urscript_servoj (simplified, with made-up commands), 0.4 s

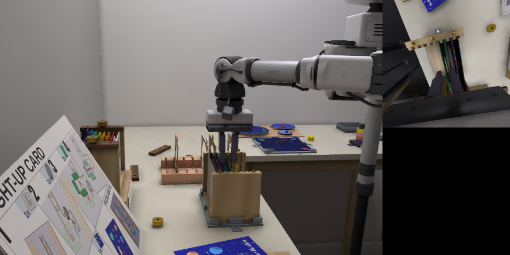R joints -97 98 87 133 82 87 37, 542 174 147, 0 0 -100, 96 28 0, 18. Torso joints 654. Base. Camera 455 1110 454, 19 -95 -24, -98 -19 1
servoj([-1.6946, 1.7028, 1.5148, 2.3253, 1.4348, 1.5215, 0.6532])
rq_move(213)
set_torso([0.654])
set_base([0.000, 0.000, 0.0000])

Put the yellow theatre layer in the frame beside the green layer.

servoj([-1.6798, 1.7518, 1.4120, 2.3085, 1.3291, 1.5654, 0.6417])
